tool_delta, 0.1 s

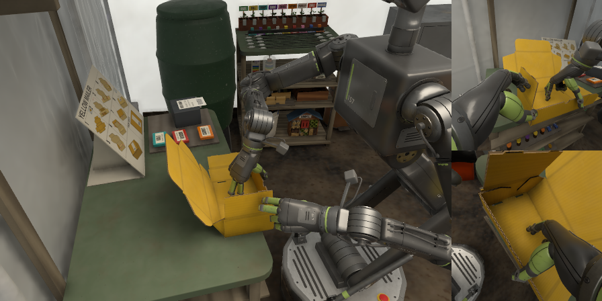R 56 688 737, 24 95 19, -75 31 -58, 96, tips 15 -9 123, 24 106 124, 6 106 125, -10 40 66, -21 39 60. L 110 618 589, -37 63 68, 91 37 15, 50, tips 15 -15 125, 24 -80 125, 6 -80 125, -10 -40 66, -21 -39 60. Base. Camera 1504, -2 59 81, 100 3 0

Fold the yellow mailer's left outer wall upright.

R500499508504501499500t500501500i500501500m502507499r500500501l500500500 L507497519501489515501t500500500i500500501m500501500r500500500l500501500 B500500500
